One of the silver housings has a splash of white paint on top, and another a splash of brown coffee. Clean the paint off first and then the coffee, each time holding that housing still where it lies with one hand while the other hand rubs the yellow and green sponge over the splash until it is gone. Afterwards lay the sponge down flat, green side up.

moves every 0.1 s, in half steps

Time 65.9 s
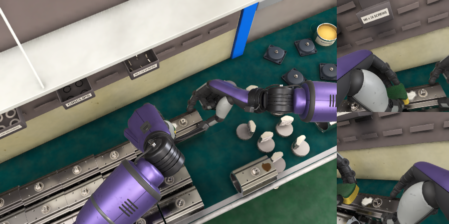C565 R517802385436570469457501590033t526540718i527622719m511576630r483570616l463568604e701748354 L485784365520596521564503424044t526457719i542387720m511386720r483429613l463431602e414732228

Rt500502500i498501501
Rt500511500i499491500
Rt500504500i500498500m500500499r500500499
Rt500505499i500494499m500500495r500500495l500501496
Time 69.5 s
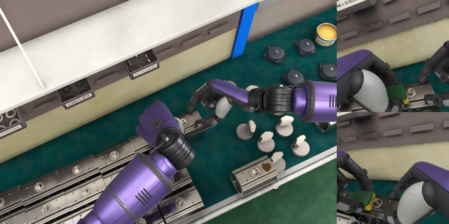C565 R517802385436570469457501590019t528550717i527615719m511577616r482573603l462571594e701748354 L493797373521596521564503424044t526457718i542387720m511386720r483429613l463431602e421739236

hold
L497502498
L493502508
L491500516
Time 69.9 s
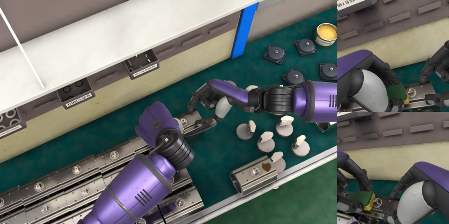C565 R517802385436570469457501590019t528550717i527615719m511577616r482573603l462571594e701748354 L492797373521596521564503424044t526457719i542387720m511386720r483429613l463431602e421739236

L493500517
L499500511
L506500497
L512500484
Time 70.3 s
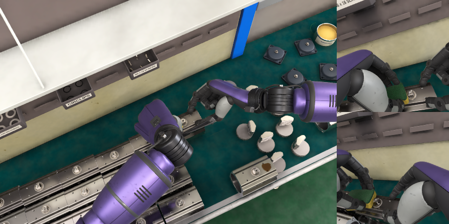C565 R517802385436570469457501590019t528550717i527615719m511577616r482573603l462571594e701748354 L492797375521596521564503423044t526457718i542387720m511386720r483429613l463431602e422739237

L514500476e502506501
L512502475e502506501
L503500486e502508501
L496502500e506510506
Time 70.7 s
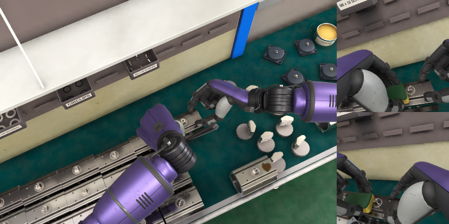C565 R517802385436570469457501590019t528550717i527615719m511577616r482573603l462571594e701748354 L493797371520595522565504424044t526457719i542387720m511386720r483429613l463431602e420739235

L487500516
L486500524
L493500521
L502500513
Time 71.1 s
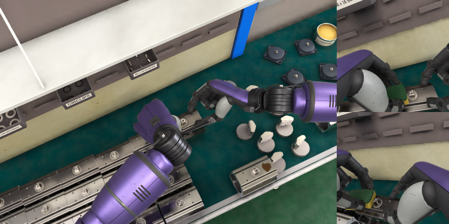C565 R517802385436570469457501590019t528550717i527615719m511577616r482573603l462571594e701748354 L491797375521596520564502423044t526457718i542387720m511386720r483429613l463431602e422739236

L509500496
L514500483
L515500474
L513502473
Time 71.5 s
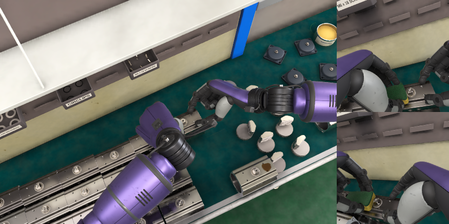C565 R517802385436570469457501590019t528550717i527615719m511577616r482573603l462571594e701748354 L493797372520595522565504424044t526457718i542387720m511386720r483429613l463431602e421739236

L504502484
L496502500e504500505
L487500516e510502510
L486500524e516508516
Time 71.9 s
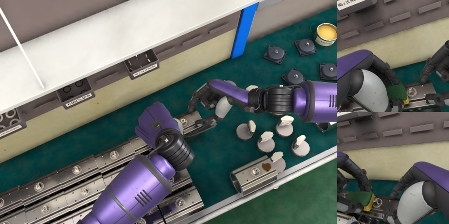C565 R517802385436570469457501590019t528550717i527615719m511577616r482573603l462571594e701748354 L491797373520596521564503424044t526457719i542387720m511386720r483429613l463431602e421738235

L493500521
L500500512
L509500496
L514500483
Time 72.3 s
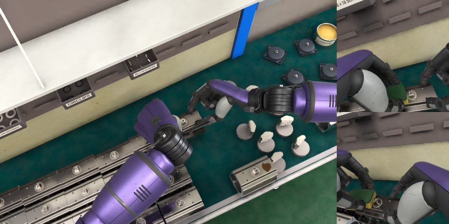C565 R517802385436570469457501590019t528550717i527615719m511577616r482573603l462571594e701748354 L491797375521596521564503423044t525457718i542387720m511386720r483429613l463431602e422738236

L516500475
L513500473
L504502484
L497502498
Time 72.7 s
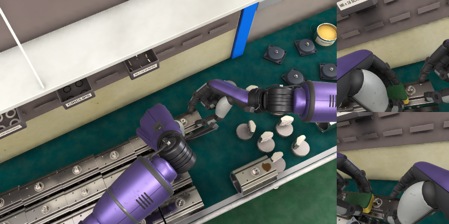C565 R517802385436570469457501590019t528550717i527615719m511577616r482573603l462571594e701748354 L493797371520595522565504424044t526457719i542387720m511386720r483429613l463431602e420739235

L489502515
L488500525
L492500523
L499500513e516506516
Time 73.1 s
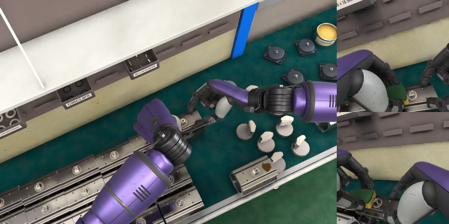C565 R517802385436570469457501590019t528550717i527615719m511577616r482573603l462571594e701748354 L491797376521596520564502423044t525457719i542387720m511386720r483429613l463431602e422739236

L509500496e510502510
L514498483e506508506
L512488484e506510506
L505476491e506500506
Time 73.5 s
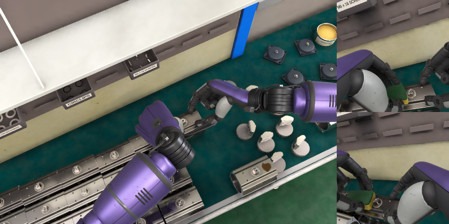C565 R517802385436570469457501590019t528550717i527615719m511577616r482573603l462571594e701748354 L492796374520595522565504424044t525457718i542387720m511386720r483429613l463431602e422738236

L498462492e504488505
L489452487
L475450470
L463460459
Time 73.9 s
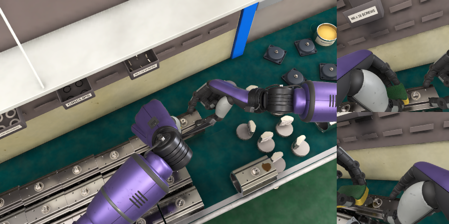C565 R517802385436570469457501590019t528550717i527615719m511577616r482573603l462571594e701748354 L489787369520596522565504424044t526457718i542387720m511386720r483429613l463431602e419734234

L468472464
L480484475
L492494489
R501516494
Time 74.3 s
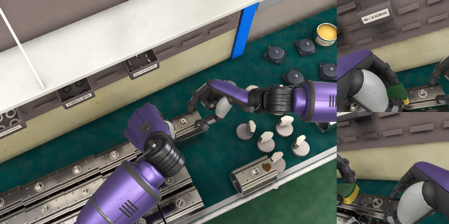C565 R517802385436570469457501590019t528550717i527615719m511577616r482573603l462571594e701748354 L485784365521595522565504424044t526457718i542387720m511386720r483429613l463431602e414733228

L501498498
hold
hold
L502500505499504502500
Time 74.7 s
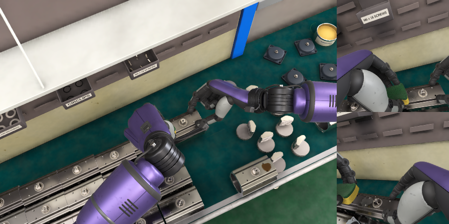C565 R517802385436570469457501590019t528550717i527615719m511577616r482573603l462571594e701748354 L485784365520596521564503423044t526457718i542387720m511386720r483429613l463431602e414733228

L501504514498508503500e511504513
L503508527497518505500e515504518
L505510540497526505500e520510522
L505514549499530506500e524516527
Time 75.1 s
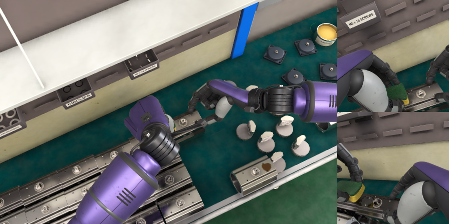C565 R517802385436570469457501590019t528550717i527615719m511577616r482573603l462571594e701748354 L485786372519597514551502414044t526457718i542387720m511386720r483429613l463431602e416732231

L506514551501532507500e526518528
L507516552501534510500e527520529
L507514552502532508500e533520535
L507516552502532508500e537522537
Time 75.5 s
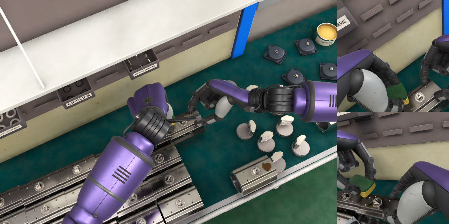C565 R517802385436570469457501591019t528550717i527615719m511577616r482573603l462571594e701748354 L486790382516599505527501404044t526457718i542387720m511386720r483429613l463431602e422732237

L507514552505530507500e538522535
L507520541505524507500
R501514494 L508524530506516506500
L509526517505508503500
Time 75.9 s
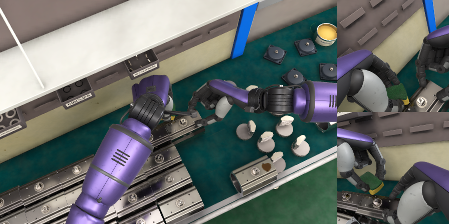C565 R517802385436570469457501590019t528550717i527615719m511577616r482573603l462571594e701748354 L488794391512599501509500400044t526457718i542387720m511386720r483429613l463431602e429733243

L507524504
L505520498
L506518497
L505516498503500499500
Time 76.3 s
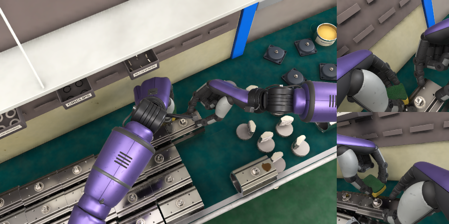C565 R517802385436570469457501590019t528550717i527615719m511577616r482573603l462571594e701748354 L489798391512599503509502400044t526457718i542387720m511386720r483429613l463431602e429736243

L504512497
hold
hold
hold
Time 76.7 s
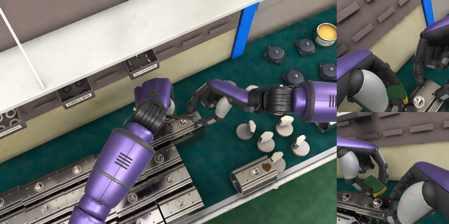C565 R517802385436570469457501590019t528550717i527615719m511577616r482573603l462571594e701748354 L489799391512599504509503400043t525456718i542387720m511386720r483429613l463431602e429737243

hold
L497502496
L494502494
L497502496
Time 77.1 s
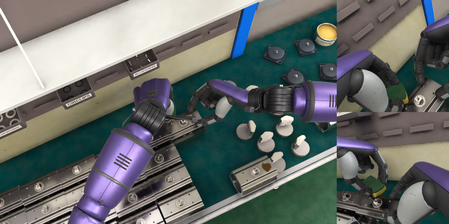C565 R517802385436570469457501590019t528550717i527615719m511577616r482573603l462571594e701748354 L488799391512599504509503400043t526456718i542387720m511386720r483429613l463431602e428737243

L507500499
L514500503
L514500503
L505500498
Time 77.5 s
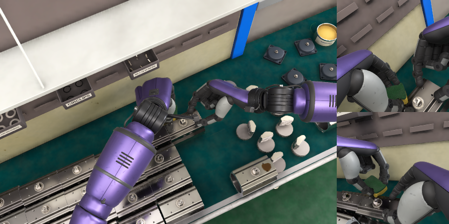C565 R517802385436570469457501590019t528550717i527615719m511577616r482573603l462571594e701748354 L490800391512599504509503400043t525456718i542387720m511386720r483429613l463431602e430738244

L496500495
L491500492
L491502492
L497500496
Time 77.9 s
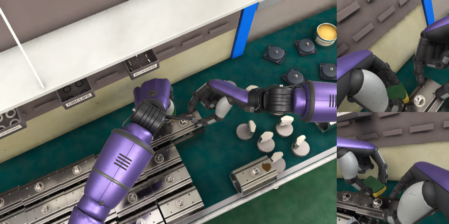C565 R517802385436570469457501590019t528550717i527615719m511577616r482573603l462571594e701748354 L488800391512599504509503400043t526455718i542387720m511386720r483429613l463431602e428738242

L507500499
L512500502
L512500502
L506492501e519500515
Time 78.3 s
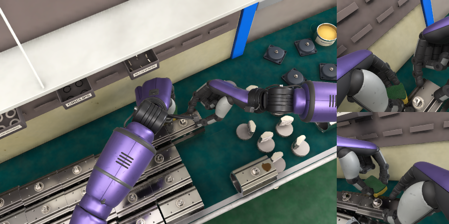C565 R517802385436570469457501590019t528550717i527615719m511577616r482573603l462571594e701748354 L490799391512599504509502400043t525455718i542387720m511386720r483429613l463431602e430738243

L503480499
L498464495501500498500
L493456487502502497500
L476456473501504489500
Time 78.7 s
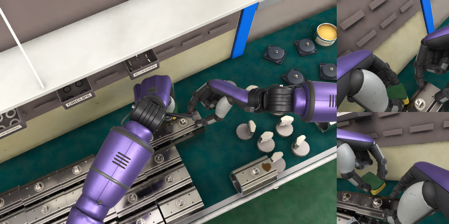C565 R517802385436570469457501590019t528550717i527615719m511577616r482573603l462571594e701748354 L489792390514599505508504400043t526456718i542387720m511386720r483429613l463431602e428735242

L463460459500506484500
Rt498501500 L456468452500508479500
L459472454500508479500e466526467
L468480466497506485500
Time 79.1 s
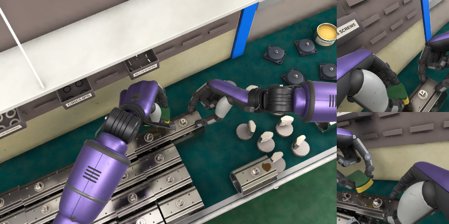C565 R517802385436570469457501590019t528550717i527615719m511577616r482573603l462571594e701748354 L481785381526596505504505400044t526456718i542387720m511386720r483429613l463431602e417737232

L480486478497504489500
Ri500497500 L492494489
hold
hold
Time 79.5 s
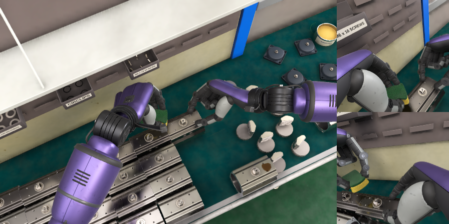C565 R517802385436570469458501591019t528550717i528614719m511577616r482573603l462571594e701748354 L480784379530595504502503400044t526456718i542387720m511386720r483429613l463431602e415739229

Rt498502499i499497499
Rt499502500
R501504494t500501500i500499500
R506490494t500499500i500501500l500500501 L504500497
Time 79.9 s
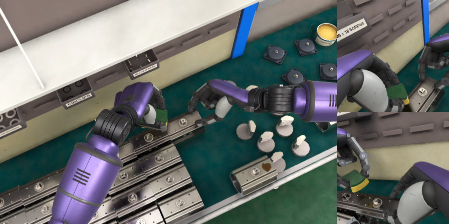C565 R517802385436570469457502590019t528551717i528615719m511577616r482573603l462571594e701748354 L480784379529596504503503400044t526456718i542387720m511386720r483429613l463431602e415738229

R511466497t500497500i500502500l500500501 L510498490500502500500
R517442498499502497500t500495500i500503500l501500500 L522496478
R535436499501508494500t500491500i500508500m500500504r500499503l501499502e503464502 L540494461500506500500
R554448498502516488500t499489500i499511500m500499509r500497505l501497505 L557496447500508500500
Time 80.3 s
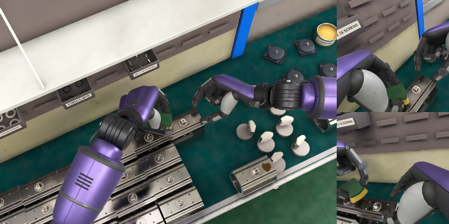C565 R522792385437572472462502593029t527544717i528621719m511577618r482572605l462571595e704743353 L485784373530595503500503400044t526456718i542387720m511386720r483429613l463431602e414739227

R571466501504522484500t499491500m500499509r501496506l501498507 L572498437500510500500e497508496
R578478500504524481500m499500508r500497506l501499507 L581496433499512502500
R581486499505524480500m499500505r500500504l501500503 L583496434497514501500
R580488501504526477500t500499500m500500504r500500503l501500503 L589502440497514498500
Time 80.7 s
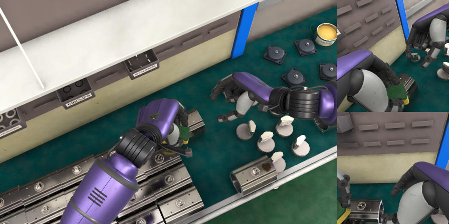C565 R539788387441580488482502598039t527537717i527628719m511576628r483569612l462569603e712737350 L502784360529596502492505400044t526456718i542387720m511386720r483429613l463431602e411739224

R579490503504526477500r500501503 L594508452497512498500e520512525
R577488502504524477500r500501503e491472504 L599512462496512500500
R580488501502524476500e485470506 L606514474496510500500
R579488503502526476500e477472508 L605518485497508498500
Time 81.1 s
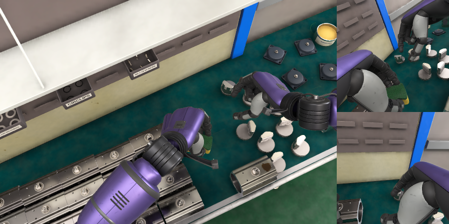C565 R557785389451587502503499600039t527536717i527628719m511576630r483570615l463569604e715731349 L523787353529596499486503401044t526456718i542387720m511386720r483429613l463431602e415739229

R571490503501524478500e472478509 L598528493498508499500
R561492502503522479500e473484512 L588542494
R545494502501516482500e470486513 L569560495501504498500
R527496501501508487500 L545572498
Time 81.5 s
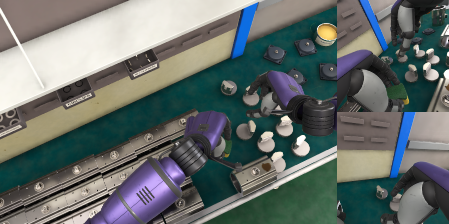C565 R569784390461592511518496598039t527536717i527628719m511576630r483570615l463569604e715727349 L540797353528596497482502402044t526456718i542387720m511386720r483429613l463431602e423742238

R512496500 L520582497
L506584497
L500580496
L499572497501500498500e504550493
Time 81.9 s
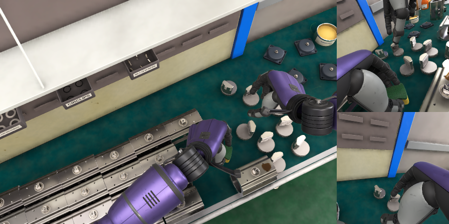C565 R570784391464593511518496598039t527536717i527628719m511576630r483570615l463569604e714726349 L542814352529596497481502402044t526456718i542387720m511386720r483429613l463431602e425753237

L499554497e505538496
R502498497500502500500 L499536497e505530498
L499524497e506520501
L499514497e506516501
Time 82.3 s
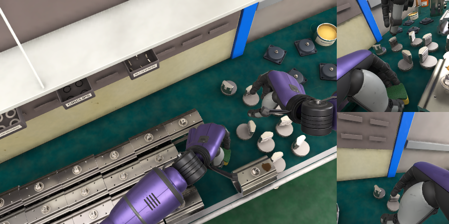C565 R570784390464593511519496598039t527536717i527628719m511576630r483570615l463569604e713726349 L541822352529596497481503402044t526456718i542387720m511386720r483429613l463431602e424758236

L501506498
hold
hold
hold
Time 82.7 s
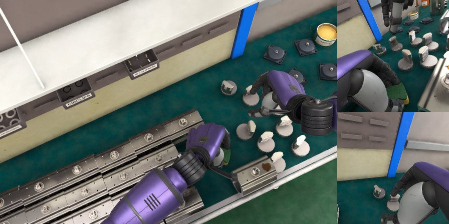C565 R570784390464593511519496598039t527536717i527628719m511576630r483570615l463569604e713726349 L541822353529596497482503402044t526457718i542387720m511386720r483429613l463431602e425759236

hold
Rt500494502i501508502m499500508
Rt499477504i501523504m498507536
Rt500463502i505540501m496543573
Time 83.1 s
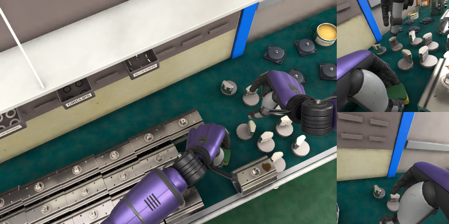C565 R570784390464593511519496598063t526522720i528645723m510577654r483570615l463569604e713726349 L541822353529596497482503402044t526457718i542387720m511386720r483429613l463431602e425759236

Rt501459498i513542497m499584578
Rt501472497i512528496m501595549
Rt500481497i509513498m504564515
Rt499491498i503505499m502530500
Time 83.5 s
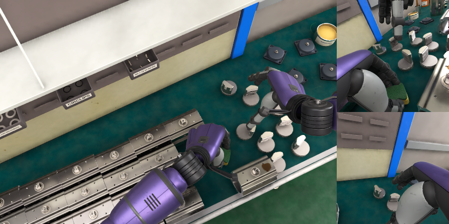C565 R570784390464593511519496598168t527485717i541681719m511677720r483570615l463569604e713726349 L541822353529596497482503402044t526457718i542387720m511386720r483429613l463431602e425759236

Rm501510499
hold
hold
Rt500507502i500490501m500492500 L502500497t501496499i499500499m500502499
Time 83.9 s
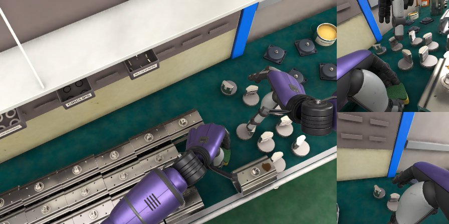C565 R570784390464593511519496598168t526481716i541682718m511683719r483570615l463569604e713726349 L541822353529596497482503402044t526457718i542387720m511386720r483429613l463431602e425759236

Rt500515501i500485501m500488500 L500500496t500505500i500490500m500491500r500500501l500500501
Rt500516501i500487500m500488500 L501500494t500516500i500477500m500478500r500500502l500500502
Rt500511500i500489500m500488500 L501500494t500519499i500475499m500475499
Rt500510500i500488500m500488500 Lt501517499i499480499m499480499
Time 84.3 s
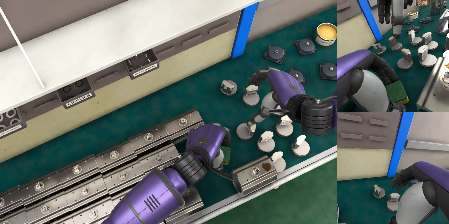C565 R570784390464593511519496598140t526499718i541664719m511667719r483570615l463569604e713726349 L541823352529596498482503402085t526474718i542363720m511362720r483429615l463432604e424759236

Rt500512500i500487500m500488500 L500496496t500508499i500491499m500491499
Rt500512500i500488500m500488500 L501486498t500502500i500498500m500498500
Rt500511500i500488500m500488500 L501470498m500501500
Rt500510500i500488500m500488500 L503450499
